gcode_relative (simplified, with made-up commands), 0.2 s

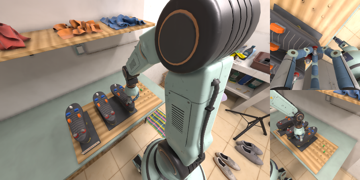R 356 -50 177, 0 0 -100, -100 -5 0, 14, tips 0 -15 146, 13 8 146, -14 7 146. Base. Camera 35 163 714, 53 -40 -75, -60 -80 0

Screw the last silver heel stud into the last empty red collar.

G91 G1 X0.5 Y0.8 Z3.8 A0.0 B0.0 C2.0 S18.0
M100 (thumb) 0.0 -5.7 1.2
M100 (index) 6.5 2.1 1.3
M100 (middle) -5.4 4.3 1.2
